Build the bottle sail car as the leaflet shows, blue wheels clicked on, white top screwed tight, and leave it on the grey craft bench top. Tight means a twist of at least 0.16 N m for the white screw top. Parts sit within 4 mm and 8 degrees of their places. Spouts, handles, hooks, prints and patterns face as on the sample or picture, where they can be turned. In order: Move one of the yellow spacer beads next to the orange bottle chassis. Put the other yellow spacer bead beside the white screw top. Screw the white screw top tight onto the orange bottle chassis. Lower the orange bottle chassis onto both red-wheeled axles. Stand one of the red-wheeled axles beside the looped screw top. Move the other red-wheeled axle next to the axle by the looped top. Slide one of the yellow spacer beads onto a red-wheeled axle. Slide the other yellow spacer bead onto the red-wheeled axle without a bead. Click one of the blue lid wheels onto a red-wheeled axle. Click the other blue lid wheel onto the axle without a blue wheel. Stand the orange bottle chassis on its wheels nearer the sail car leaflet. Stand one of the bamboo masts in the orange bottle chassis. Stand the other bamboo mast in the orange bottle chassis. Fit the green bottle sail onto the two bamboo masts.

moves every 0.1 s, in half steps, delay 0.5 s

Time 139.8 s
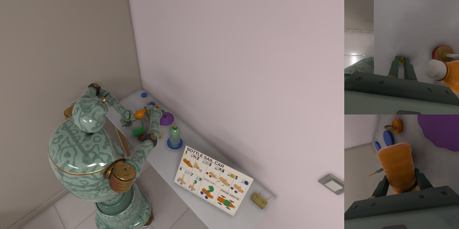C550 R445791508458562566527578444064e463739402 L407805483481593530584500554015e361724499

L502470501
L502456501
L505440503500504500500
L512426507500510500500
L521412515499518502500
L529406522499524502500
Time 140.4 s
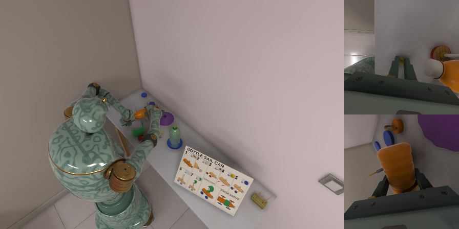C550 R445791508458562566527578444064e463739402 L407803483481593530584500554015e361723499

L539406528500532500500
L546414535500538500500
L551436540502542501500
L549462542500540500500
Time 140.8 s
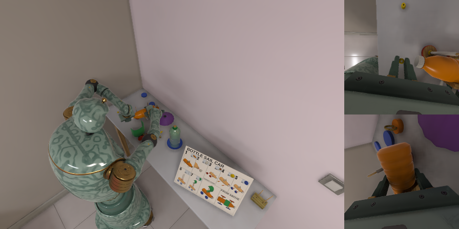C550 R445791508458562566527578444064e463739402 L409789484483593531587499550015e359716500

L539492540500532500500
L526512534500522500500
L513520524500512500500
L505516515
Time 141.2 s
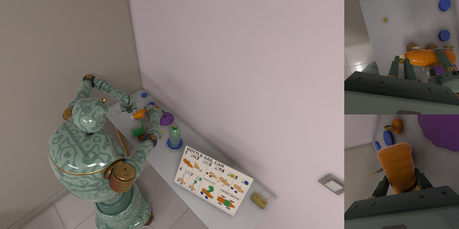C550 R445791508458562566527578444064e463739402 L418770490491593534596500527015e358706501

L500508507501502498500
hold
hold
hold
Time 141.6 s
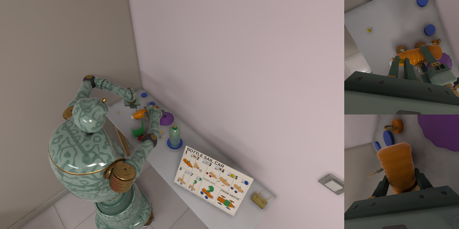C550 R445791508458563566527578443064e463739402 L425769498498593535600500506015e358708501

L499500506
L499502513
L497502520
L497504524
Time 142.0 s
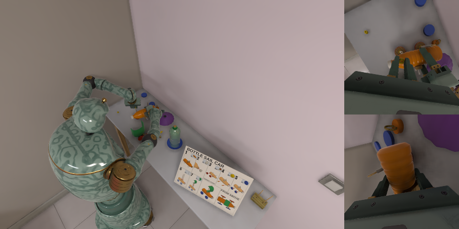C550 R445791508458563566527578443064e463739402 L425770500499593536600500504015e358709501

L497506520
L498508511
L499510502
L500512500
L500514500
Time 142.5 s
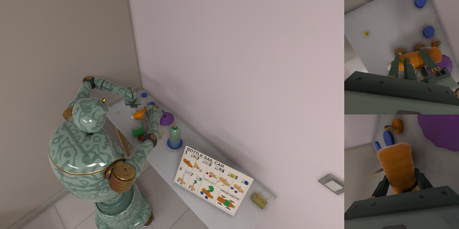C550 R445791508458563566527578443064e463739402 L425771502499593536600500504015e357710501

L500516500
L498520499
L498522499
L500516500
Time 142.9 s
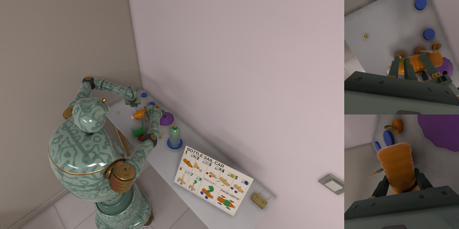C550 R445791508458563566527578444064e463739402 L425773505499593536600500504015e356711501

L501512498
hold
hold
hold
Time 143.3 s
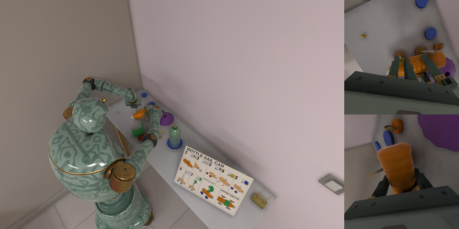C550 R445791508458563566527578443064e463739402 L425776505499593536600500504015e356713501

hold
Le496532495
Le492556490
Le489564487
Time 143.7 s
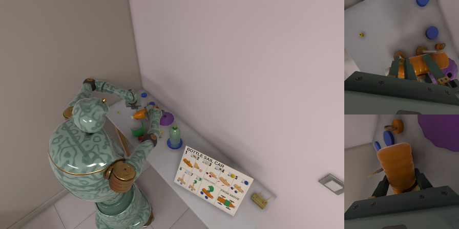C550 R445791508458562566527578444064e463739402 L425779505499593536600500505015e356714501

Le495562485
Le497562482
Le498562480
Le503564476
L501504498e505566473
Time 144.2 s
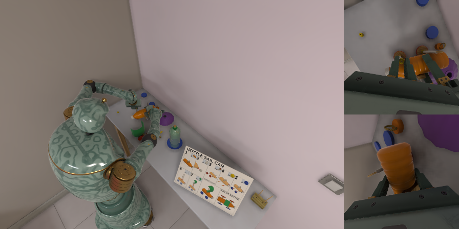C550 R445791508458562566528578444064e463738402 L425779505499593536600500504015e355719500

Le507566469
Le512566465
Le514566462
L498504499e517560461
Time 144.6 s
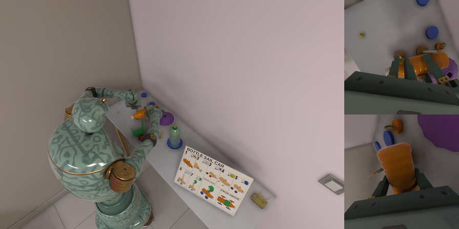C550 R445791508458563566528578444064e462738402 L425778505499593536600500505015e354732496

Le511538474
hold
hold
L500504500499500502509
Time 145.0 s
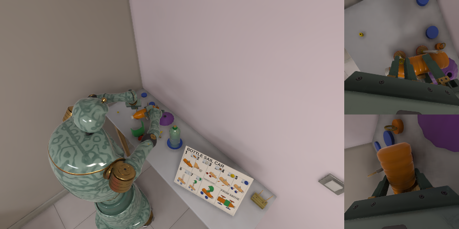C550 R445791508458563566528578444064e463738402 L425779505499593536600499505015e356745490

hold
hold
hold
hold
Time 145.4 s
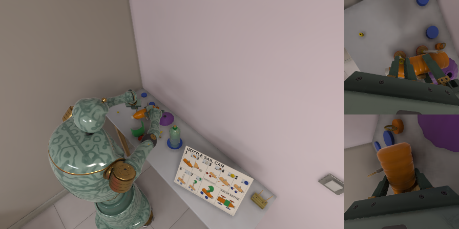C550 R445791508458563566528578444064e463738402 L425779505499593536600499505015e358753485

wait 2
L500492500
L500484500
L496472500e492462525
L490466501500502500500e482446534
L472468504500504500500e463446529
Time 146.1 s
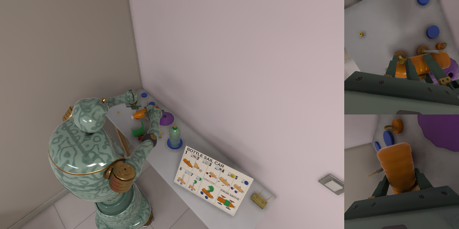C550 R445791508458563566527578443064e463738402 L425779505498593536600500505024e358753485

L451482508500506500500e439454519
L426504511498508499500
L405524515498510499503
L393540514500510500500
